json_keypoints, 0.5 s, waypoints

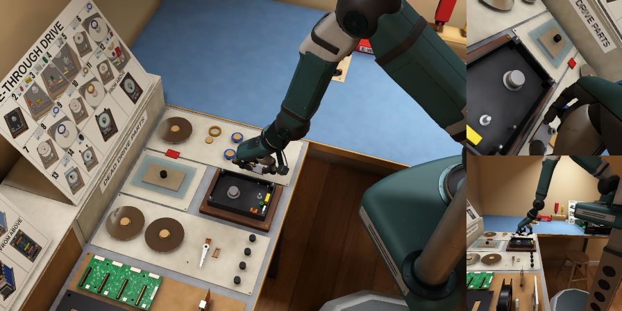R 417 296 46, 1 -22 -98, 60 78 -17, 18, tips 17 23 107, 17 68 108, 6 44 64. Base. Camera -340 606 1145, 59 -19 -79, -31 -95 0
{"arm": {"points": [416.5, 321.6, 163.1, 406.1, 280.9, 49.1, 428.6, 310.3, 42.8], "thumb": [17.4, 23.3, 107.2], "index": [17.1, 67.8, 107.9], "middle": [6.4, 43.7, 64.2]}, "base": [0.0, 0.0, 0.000]}

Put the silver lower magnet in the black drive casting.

{"arm": {"points": [374.1, 324.4, 167.4, 366.2, 291.3, 51.7, 379.4, 309.3, 47.9], "thumb": [16.4, 28.2, 104.9], "index": [18.1, 61.2, 105.5], "middle": [6.4, 44.5, 63.0]}, "base": [0.2, 0.0, 0.000]}
